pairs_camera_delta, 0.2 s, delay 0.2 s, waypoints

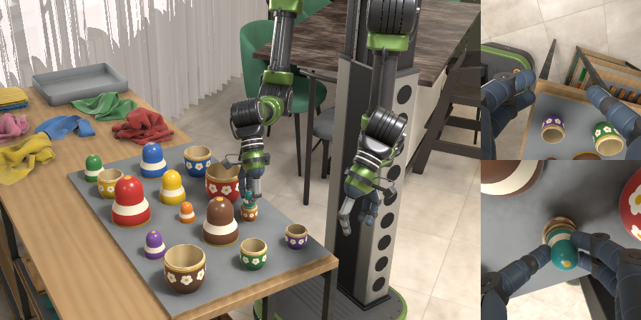R 26 101 1707, -7 84 54, -33 -53 78, 17, tips 0 -16 144, 12 17 147, -12 19 147. L 270 147 1435, 0 88 47, -74 32 -60, 50, tips 0 35 146, 12 -33 147, -12 -33 147. Base. Camera 977, 0 -88 -47

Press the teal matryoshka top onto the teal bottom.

R: position x=+1 y=+12 z=+7 rotation rx=-0.1 ry=+0.0 rz=+0.0 grip=+4 thumb thumb_x=+0 thumb_y=-3 thumb_z=+0 index index_x=+0 index_y=+2 index_z=+0 middle middle_x=+0 middle_y=+3 middle_z=+0 | L: position x=+0 y=-1 z=+0 rotation rx=+0.1 ry=+0.0 rz=+0.0 grip=+1 thumb thumb_x=+0 thumb_y=+0 thumb_z=+0 index index_x=+0 index_y=+0 index_z=+0 middle middle_x=+0 middle_y=-1 middle_z=+0 | base forward=+0 left=+0 turn_left=+0.0
